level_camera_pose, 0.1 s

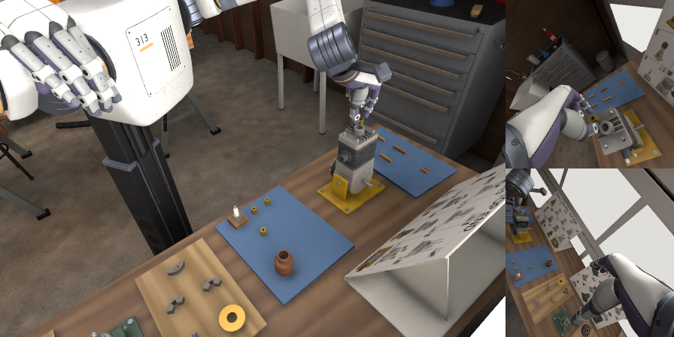R -240 173 363, 0 100 0, 91 0 -41, 96, tips 15 -12 123, 21 106 124, 4 106 125, -13 107 122, -28 104 102. L 211 446 653, 0 100 0, -77 0 -63, 9, tips 15 -30 124, 15 -64 125, 6 -43 74, -10 -40 66, -22 -39 59. Base. Camera 668, -7 67 74, 99 10 0
R440543341500600500591500459096t500500500i500500500m500500500r500500500l500500500 L553612413500600500423500437009t500500500i500500500m500500500r500500500l500500500 B500500500

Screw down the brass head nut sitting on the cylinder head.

L553612413500600500422500437008t500498500r500500499
